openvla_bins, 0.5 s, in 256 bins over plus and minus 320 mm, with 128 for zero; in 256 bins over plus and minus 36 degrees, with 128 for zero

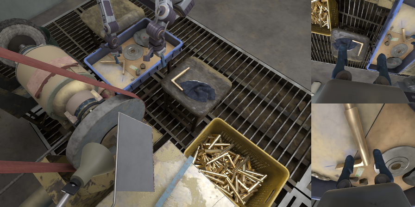R -257 -307 1299, 5 45 89, 1 -89 46, 46. L 9 -212 927, 5 46 89, -70 -62 36, 72. Base. Camera 1545, -5 -46 -89

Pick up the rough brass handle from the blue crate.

128 131 134 128 128 128 163 128 128 128 128 128 128 255 128 128 128
